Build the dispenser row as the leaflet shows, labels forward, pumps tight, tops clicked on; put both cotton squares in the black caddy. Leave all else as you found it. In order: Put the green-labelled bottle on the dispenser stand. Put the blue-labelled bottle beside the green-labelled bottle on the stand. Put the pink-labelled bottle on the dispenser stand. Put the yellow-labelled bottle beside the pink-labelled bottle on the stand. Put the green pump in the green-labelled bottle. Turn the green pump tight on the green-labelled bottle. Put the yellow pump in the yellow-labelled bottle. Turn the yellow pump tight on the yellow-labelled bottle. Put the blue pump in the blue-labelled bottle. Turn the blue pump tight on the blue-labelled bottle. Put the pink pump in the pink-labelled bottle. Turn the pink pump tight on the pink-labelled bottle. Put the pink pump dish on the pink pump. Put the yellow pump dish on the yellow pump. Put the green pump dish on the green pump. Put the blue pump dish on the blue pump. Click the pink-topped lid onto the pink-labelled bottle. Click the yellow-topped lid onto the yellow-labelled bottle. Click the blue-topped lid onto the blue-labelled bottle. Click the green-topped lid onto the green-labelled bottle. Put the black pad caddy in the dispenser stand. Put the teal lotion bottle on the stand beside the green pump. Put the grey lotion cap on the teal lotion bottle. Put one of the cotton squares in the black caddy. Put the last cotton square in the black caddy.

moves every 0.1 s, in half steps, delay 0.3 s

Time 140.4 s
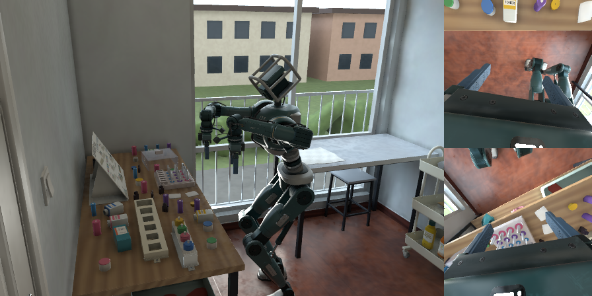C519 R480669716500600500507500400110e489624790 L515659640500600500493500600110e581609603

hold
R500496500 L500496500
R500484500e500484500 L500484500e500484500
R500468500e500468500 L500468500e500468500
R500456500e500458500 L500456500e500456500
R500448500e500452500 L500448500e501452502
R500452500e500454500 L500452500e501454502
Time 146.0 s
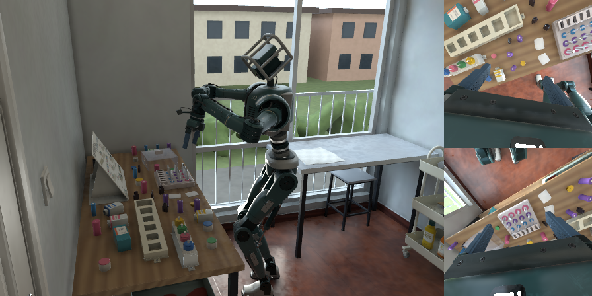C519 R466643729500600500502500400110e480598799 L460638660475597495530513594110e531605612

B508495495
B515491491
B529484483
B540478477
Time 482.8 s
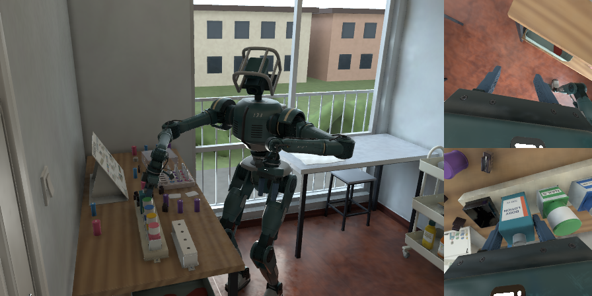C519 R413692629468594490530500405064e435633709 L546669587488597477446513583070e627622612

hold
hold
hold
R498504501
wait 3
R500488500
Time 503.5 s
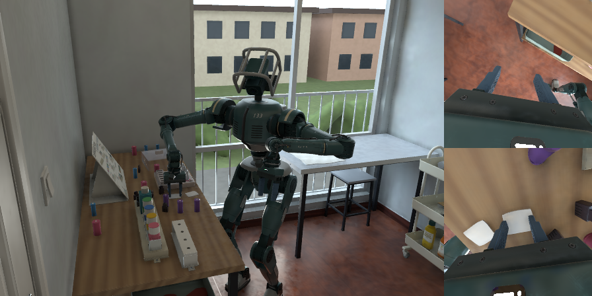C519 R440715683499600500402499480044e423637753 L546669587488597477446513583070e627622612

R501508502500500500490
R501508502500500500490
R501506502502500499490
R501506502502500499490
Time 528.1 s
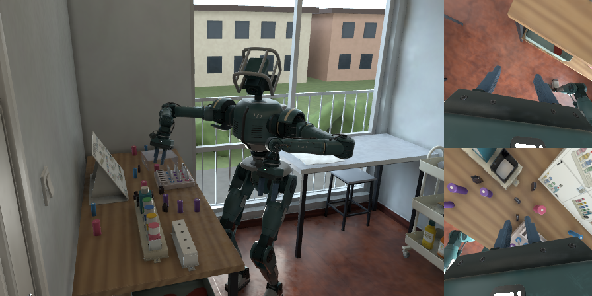C519 R420670686481597482406487531028e424621770 L546669587488597477446513583070e627621612

R539500515
R562500526
R584500534
R593500537
R591500537
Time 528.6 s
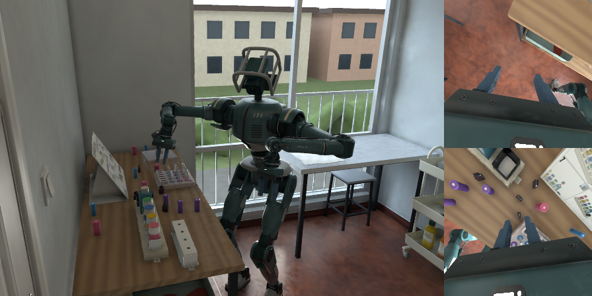C519 R424670687481597482406487532028e424620771 L546669587488597477446513583070e627621612

R571500528
R548500519
R525502510
hold
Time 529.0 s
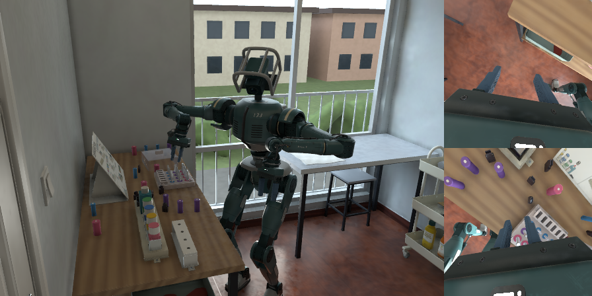C519 R443670695481596482406487532028e425620774 L546669587488597477446513583070e627621612

hold
hold
hold
hold
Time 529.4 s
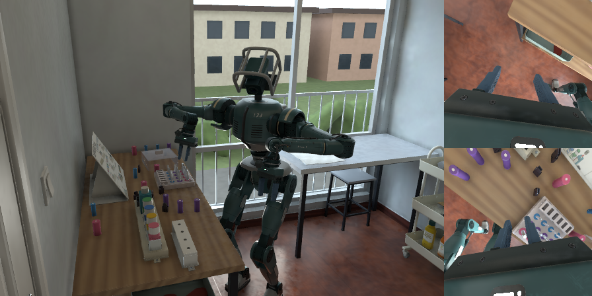C519 R449670698481597482406487532028e425621774 L546669587488597477446513583070e627621612

R501498497
hold
hold
hold
hold
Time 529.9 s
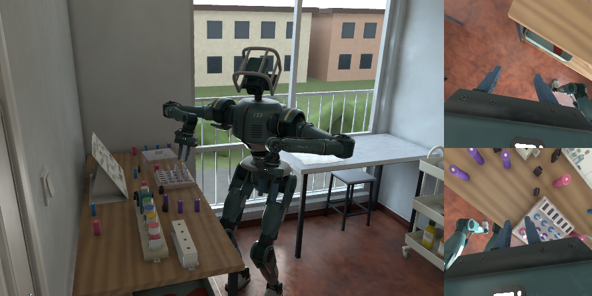C519 R449670697481597483406487532028e425621774 L546669587488597477446513583070e627621612

hold
hold
hold
hold
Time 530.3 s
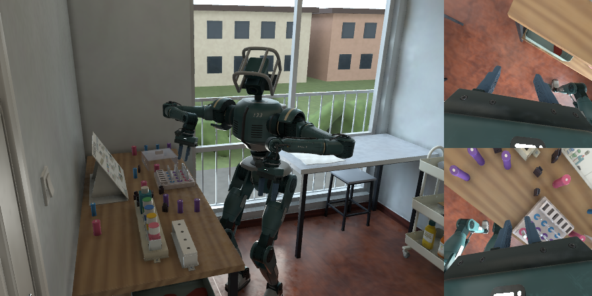C519 R449670697481597483406487532028e425621773 L546669587488597477446513583070e627621612

hold
hold
hold
hold
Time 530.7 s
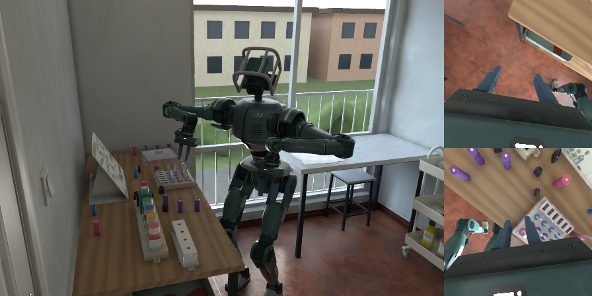C519 R449670697481597483406487532028e425621773 L546669587488597477446513583070e627621612

done
